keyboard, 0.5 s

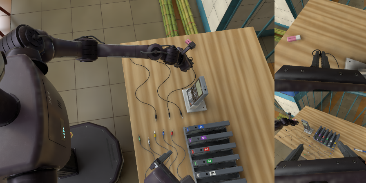R 125 658 22, 52 73 44, 67 -3 -74, 110. L 270 1062 562, 59 77 26, 40 0 -92, 6. Base. Camera 1141, 0 93 36, 100 0 0

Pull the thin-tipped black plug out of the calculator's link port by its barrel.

L> f43 w4 x6
